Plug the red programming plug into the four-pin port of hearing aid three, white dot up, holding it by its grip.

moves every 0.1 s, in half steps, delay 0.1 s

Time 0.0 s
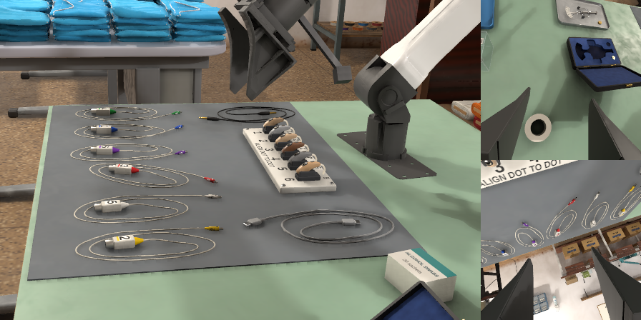C522 R501572480435569468529483406075 L556575327427566516507483598075

hold
R498498498498504494500
R494494494497510482500
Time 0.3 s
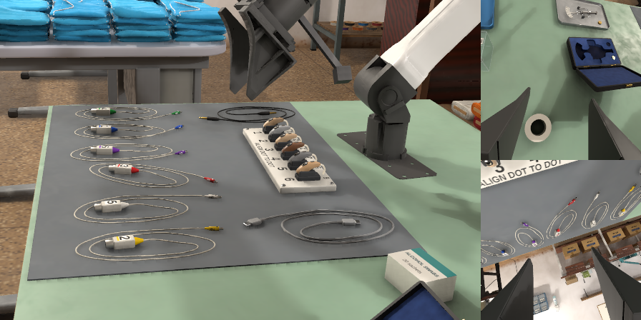C522 R501572480436569468529483406075 L556575327427566516507483598075

R486490490495520468500
R481488481493530456500
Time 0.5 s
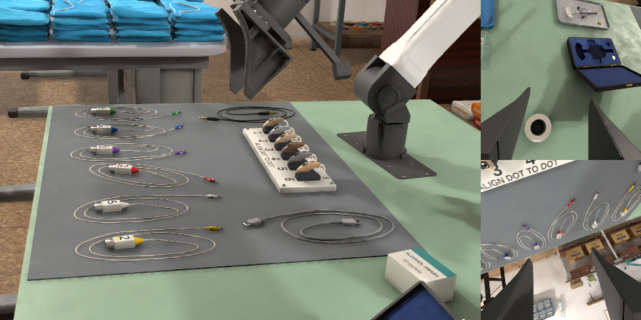C522 R500571479441575470521479405075 L556575327427566516507483598075

R477492477494538448500
R475498475498540444500
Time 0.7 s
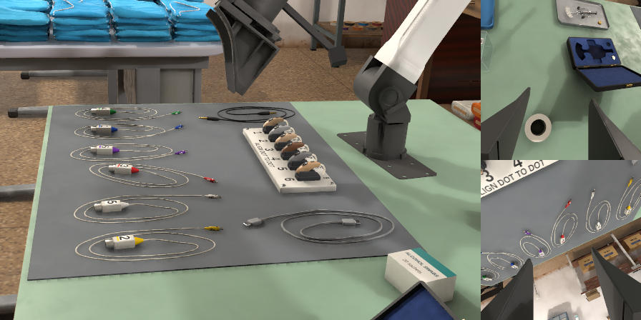C522 R498570477451583475506474404075 L556575327427566516507483598075

R475506473504542444500
R477516473508544446500
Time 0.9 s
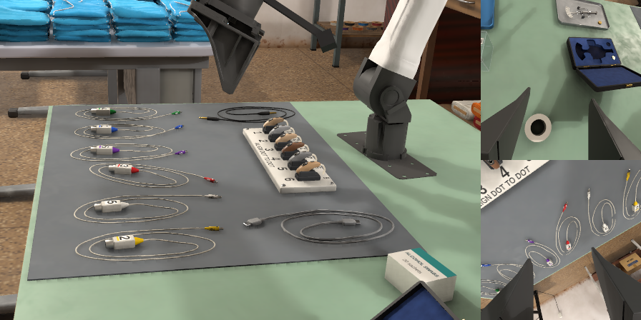C522 R496570475464591481488475404075 L556575327427566516507483598075

R479528475512546448500
R479540479516544450500
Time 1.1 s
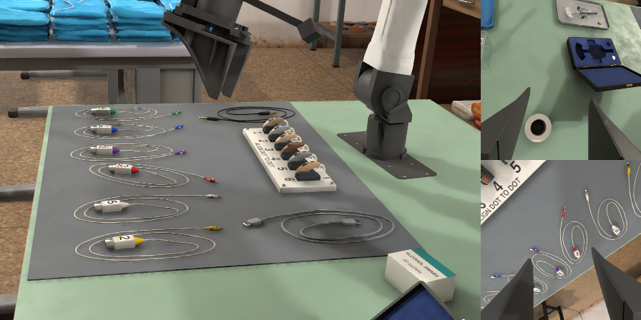C522 R494572472478597488470482406075 L556575327427566516507483598075

R480548483519542455500
R484552486521536461500
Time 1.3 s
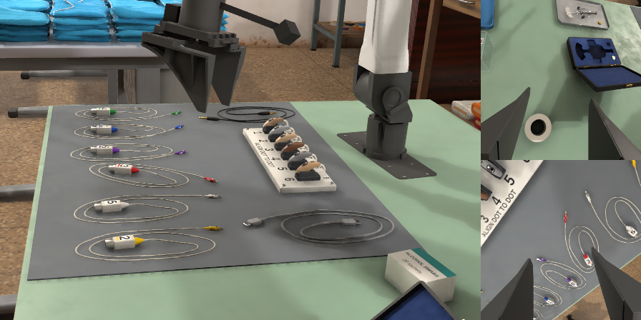C522 R492577470493600496455493411075 L556575327427566516507483598075

R490548490519530469500
R492542492517522478500
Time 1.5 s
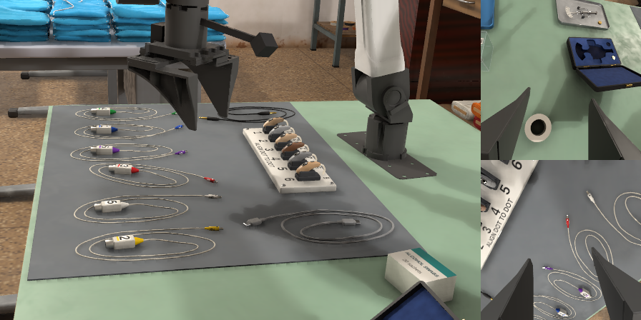C522 R491581469504600503446504416075 L556575327427566516507483598075

R496530494512514486500
hold
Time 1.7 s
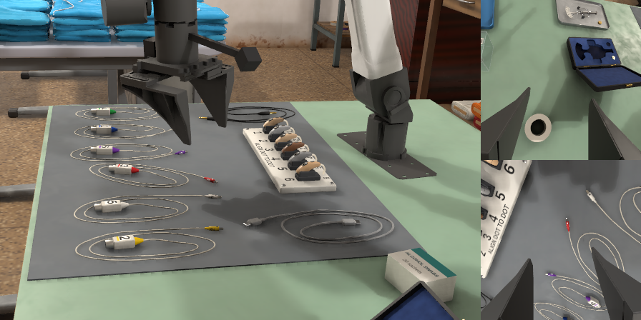C522 R491584469509599507442511419075 L556575327427566516507483598075

hold
R498502500
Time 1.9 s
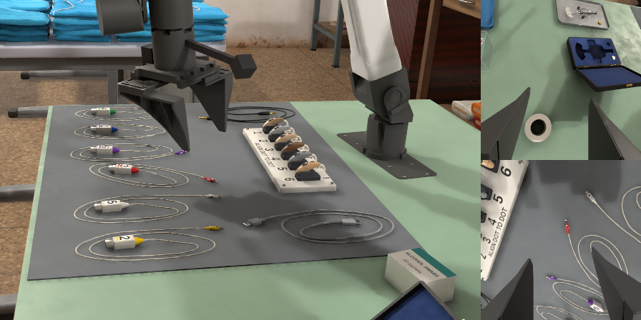C522 R491585469510599508441512420075 L556575327427566516507483598075

R498502500500500500460
R502514492500498498460
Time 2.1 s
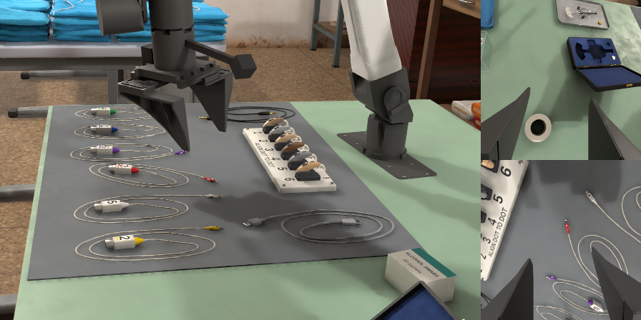C522 R490585469510599507441512420073 L556575327427566516507483598075

R509532482500498494460
R515546480500498492471
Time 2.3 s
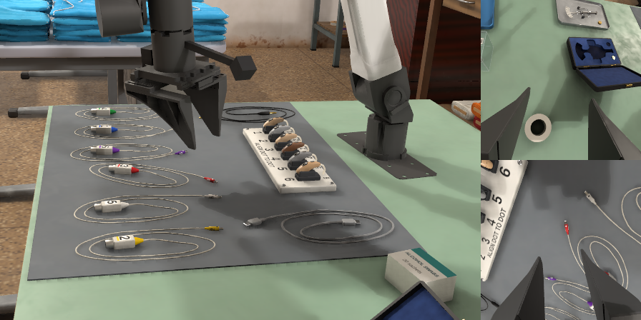C522 R491587467511599507442512419033 L556575327427566516507483598075

R517548482500498492500
R512542488500498494500
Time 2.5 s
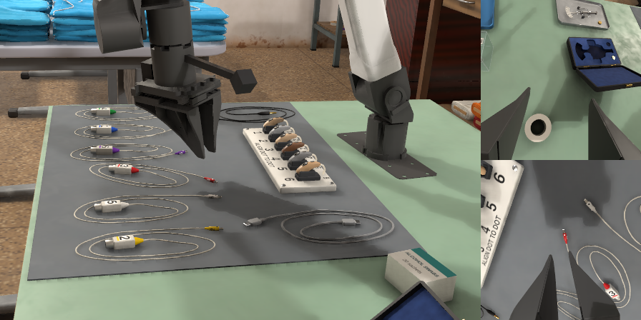C522 R492592466513599507443514419021 L556575327427566516507483598075

R504534492
R502524494
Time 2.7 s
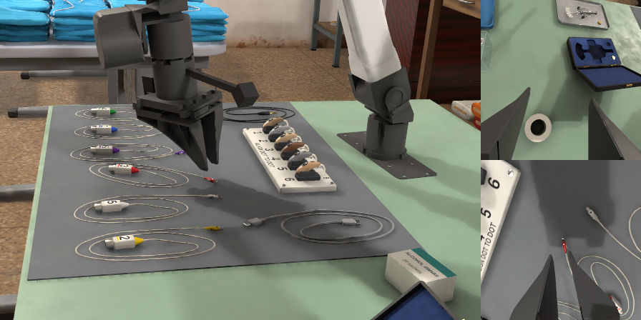C522 R493595465514599508443514419021 L556575327427566516507483598075

hold
hold
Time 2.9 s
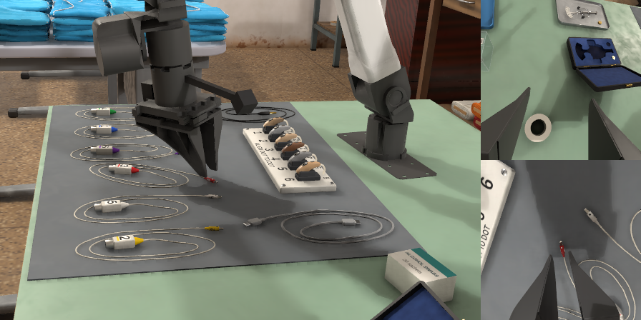C522 R493596465514599508443514419021 L556575327427566516507483598075

hold
R504508496498500498500
R506514494496498496495
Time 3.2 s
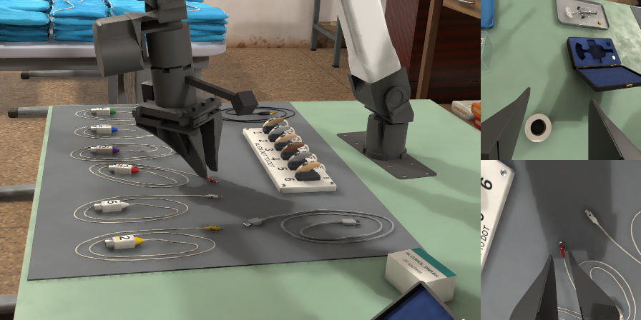C522 R493596465514599507443514419021 L556575327427566516507483598075

R506516492
R504514494498498498497
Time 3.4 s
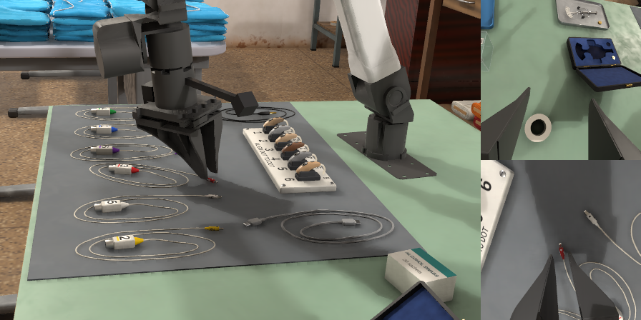C522 R493597465515599506444514418016 L556575327427566516507483598075

R502512498
R504512498
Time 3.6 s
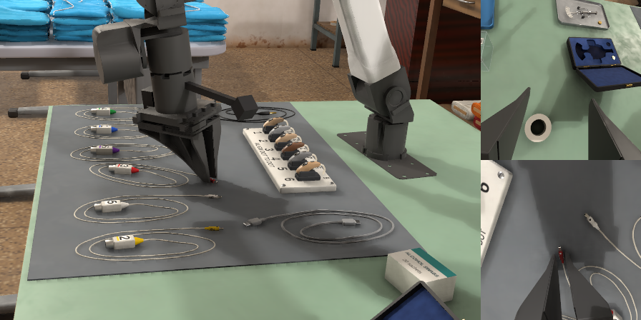C522 R493598464515599506444513418013 L556575327427566516507483598075

R504512500
R506512498500500498497
R506512498500500498488
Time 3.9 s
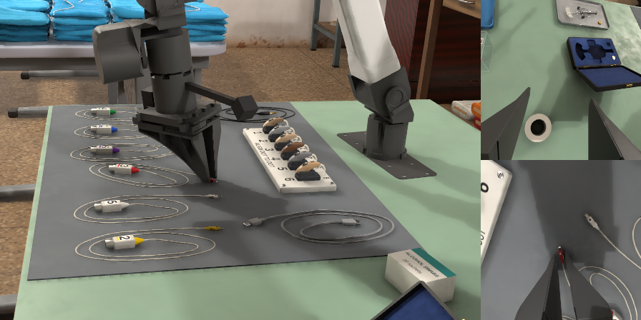C522 R493598464515599506444513418009 L556575327427566516507483598075

R506512500500500498500
R506512498
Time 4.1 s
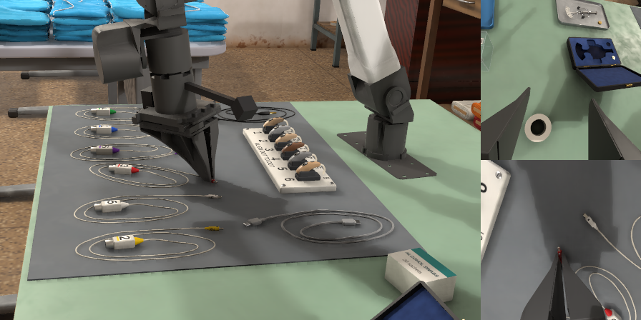C522 R493598464515599506444513418004 L556575327427566516507483598075

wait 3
R502498502500500498500
R500486502498500502500
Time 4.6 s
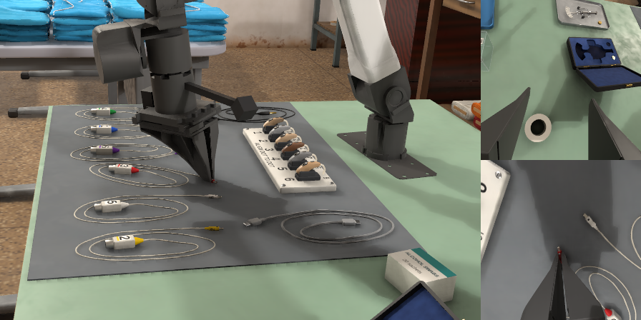C522 R493598464515599506443513419004 L556575327427566516507483598075

R504482502488494510500
R506482506473490519500
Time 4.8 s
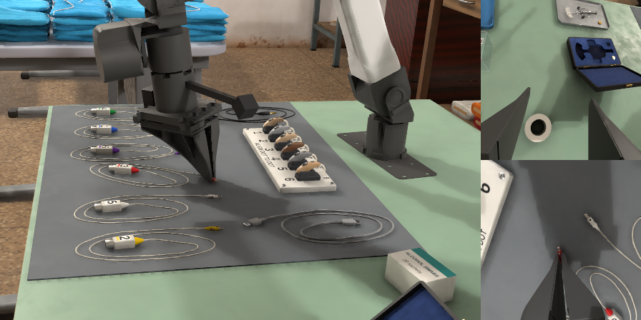C522 R493597464513599504444510417004 L556575327427566516507483598075

R512482512457486527500
R516484516447484532500
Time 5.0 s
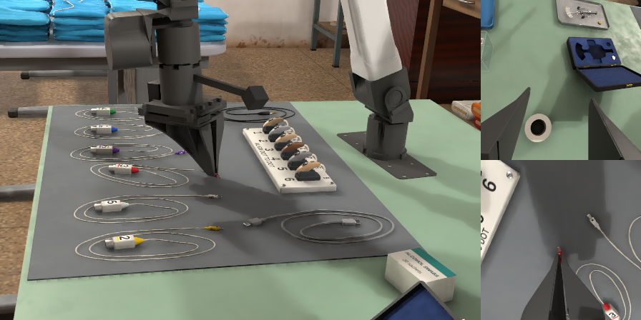C522 R494595466505599491448495415004 L556575327427566516507483598075

R522490517441480534500
R526496515439480532500
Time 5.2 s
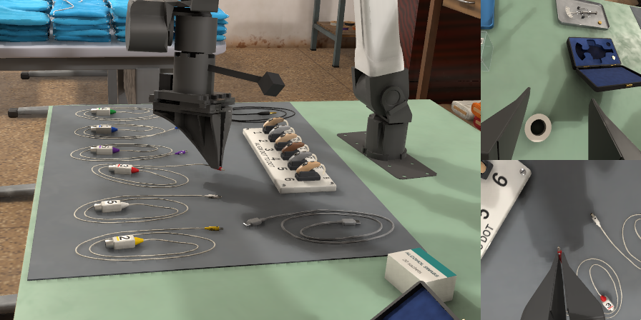C522 R496594467495596472455473415004 L556575327427566516507483598075

R526502513437480528500
R524506513439480526500
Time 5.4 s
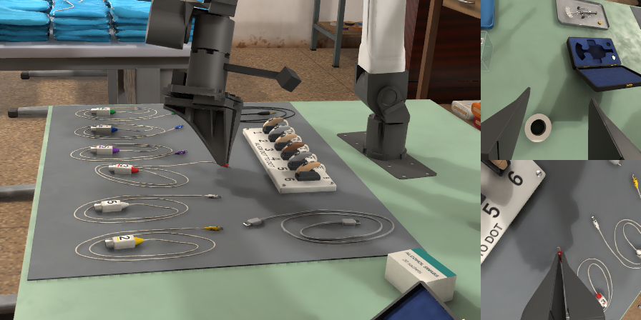C522 R498594469489587453464452420004 L556575327427566516507483598075

R520506513447484522500
R516506510459488517500
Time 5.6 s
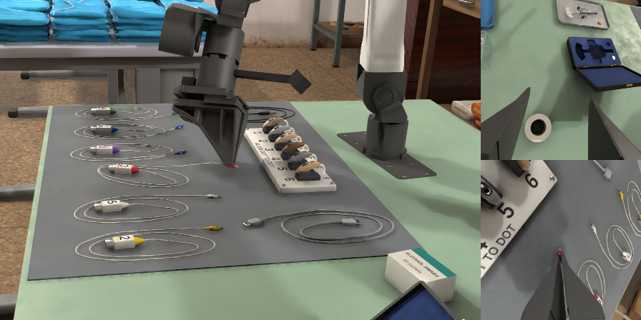C522 R500595470486576437473436428004 L556575327427566516507483598075

R510510506476492509500
R506512502
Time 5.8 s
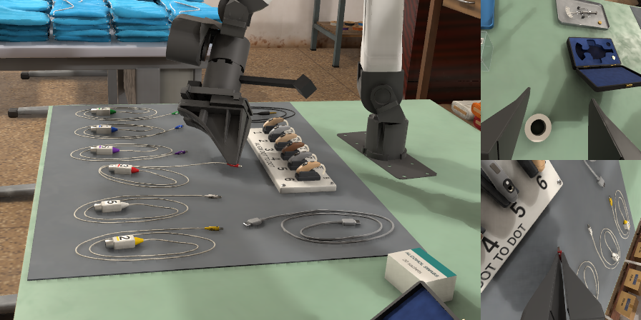C522 R500595471485570430477429434004 L556575327427566516507483598075

R504514500
R502514500498500498510
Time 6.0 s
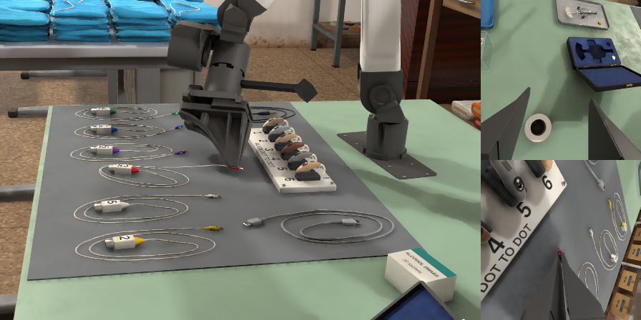C522 R501597471485569429478428434004 L556575327427566516507483598075

R502510500498500498509
hold
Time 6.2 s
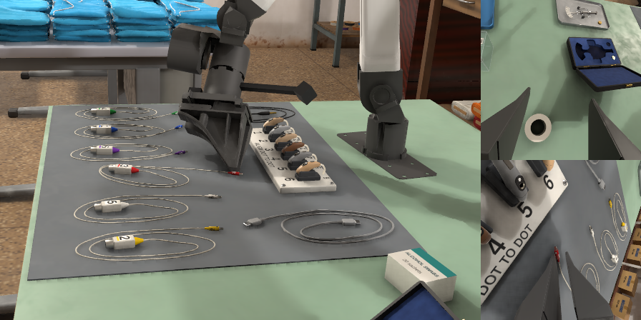C522 R501597470485568428478427435013 L556575327427566516507483598075

hold
R502506504502500498504
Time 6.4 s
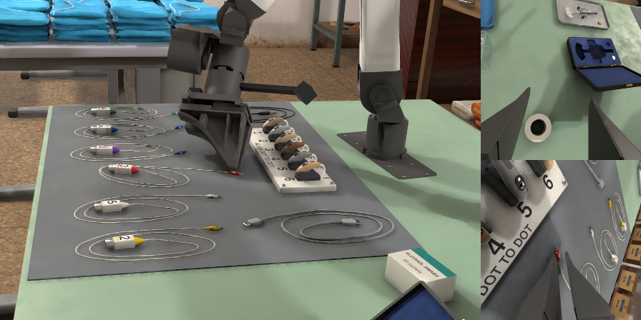C522 R501597470485568428478427435013 L556575327427566516507483598075

R504498504
R506488506506500496506
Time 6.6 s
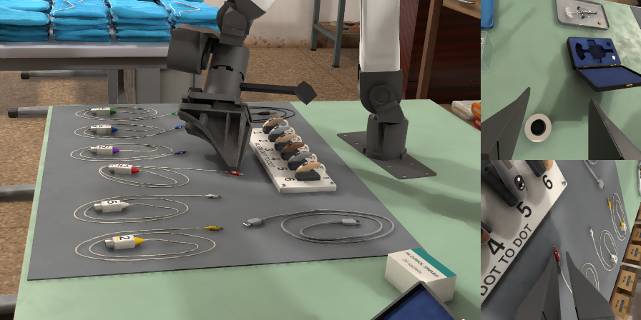C522 R501596471485568428478427436017 L556575327427566516507483598075

R508486508520498485500
R506488510535494471505
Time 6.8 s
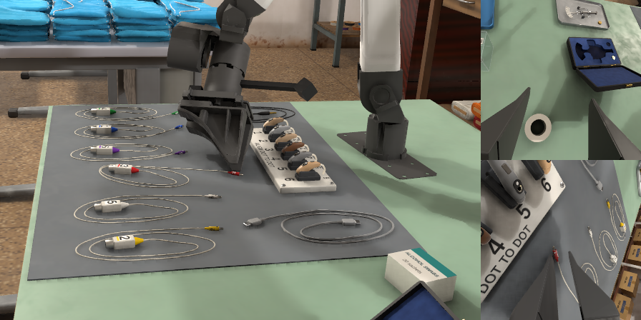C522 R502595471488572431475431432020 L556575327427566516507483598075

R500486506547490461500
R500488502553490454505
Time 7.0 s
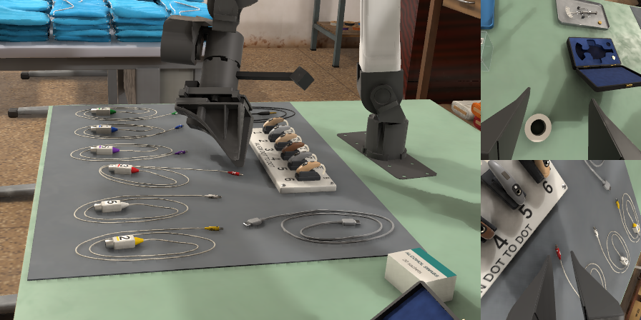C522 R502594472499581442470445423025 L556575327427566516507483598075

R502490500558490450500
R504492498558488450500
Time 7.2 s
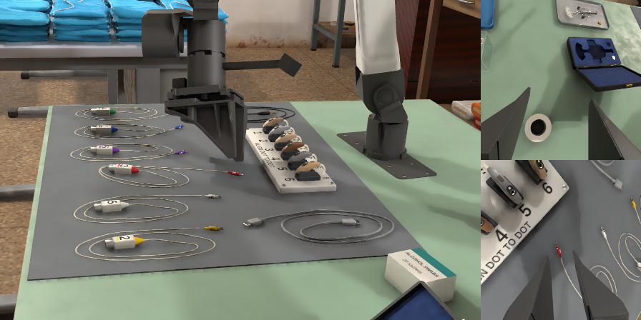C522 R502593472515590458465465413030 L556575327427566516507483598075

R502494498557488452500
R500498498553490456500
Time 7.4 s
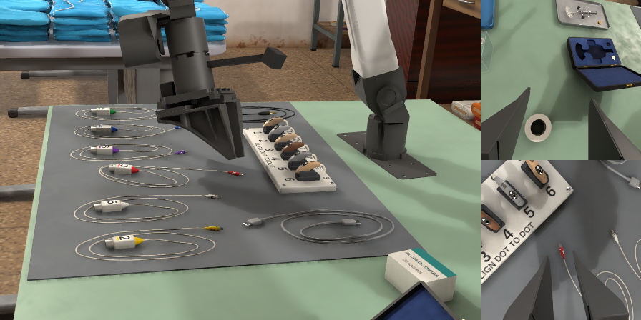C522 R502592472531592476465488407030 L556575327427566516507483598075

R500504498545492461500
R500510498535494471500
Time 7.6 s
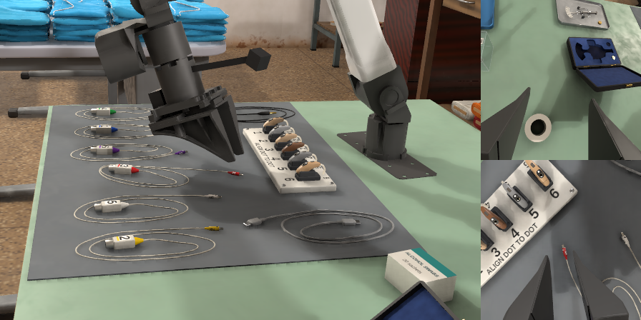C522 R502592472544590492467507406030 L556575327427566516507483598075

R498516498521496483500
R498518498
